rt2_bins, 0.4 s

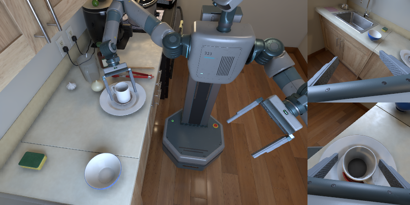R 269 -488 60, 50 34 -80, 56 -83 0, 128. L 574 49 243, 43 -75 -50, -68 -63 36, 128. Camera 940 -197 819, -64 -11 -76, -15 99 -2

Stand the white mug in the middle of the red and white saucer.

0 117 121 145 128 128 128 1 128 128 128 128 128 128 0
